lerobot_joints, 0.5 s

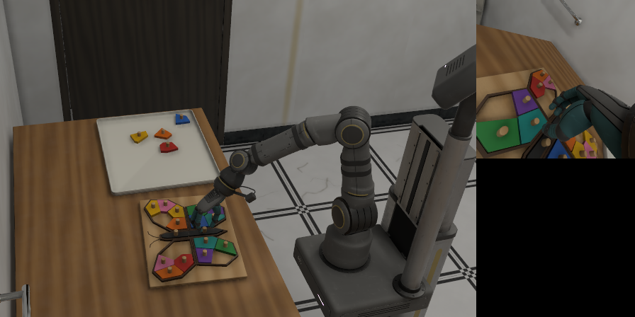R joints 85 6 56 124 42 28 -72, 442 -130 880, 3 1 -100, 99 15 3, 26, tips 12 20 104, 20 59 105, 5 58 105. Torso joints 445. Base. Camera 809 1106 2053, -28 -76 -59, -95 30 6
{"j1.pos": 84.6, "j2.pos": 6.3, "j3.pos": 55.6, "j4.pos": 123.6, "j5.pos": 41.7, "j6.pos": 28.1, "j7.pos": -71.9, "grip.pos": 32, "thumb_x.pos": 12.2, "thumb_y.pos": 20.3, "thumb_z.pos": 104.1, "index_x.pos": 20.4, "index_y.pos": 59.1, "index_z.pos": 105.3, "middle_x.pos": 5.4, "middle_y.pos": 58.2, "middle_z.pos": 105.0, "t1.pos": 445.0, "forward.pos": 0.0, "left.pos": 0.0, "turn_left.pos": 0.0}

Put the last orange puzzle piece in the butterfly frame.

{"j1.pos": 84.6, "j2.pos": 6.4, "j3.pos": 55.6, "j4.pos": 123.5, "j5.pos": 41.6, "j6.pos": 28.2, "j7.pos": -71.9, "grip.pos": 32, "thumb_x.pos": 12.3, "thumb_y.pos": 20.7, "thumb_z.pos": 104.1, "index_x.pos": 20.3, "index_y.pos": 59.9, "index_z.pos": 104.5, "middle_x.pos": 5.3, "middle_y.pos": 58.7, "middle_z.pos": 104.9, "t1.pos": 445.0, "forward.pos": 0.0, "left.pos": -102.7, "turn_left.pos": -0.1}
